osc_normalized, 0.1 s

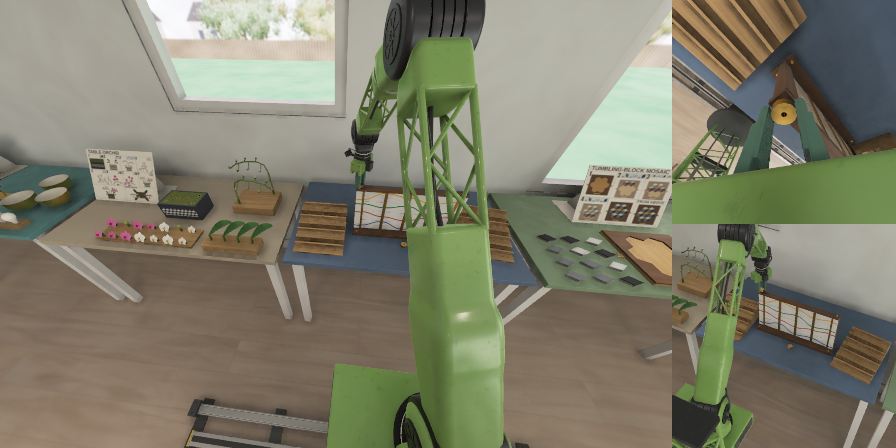R 859 192 1015, 0 0 -100, 90 -43 0, 28. Base. Camera 21 204 1588, 71 8 -70, 11 -99 0

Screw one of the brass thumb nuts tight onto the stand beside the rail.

[0.000, 0.000, 0.000, 0.000, 0.000, -0.237, 0.63, 0.000, 0.000, 0.000]
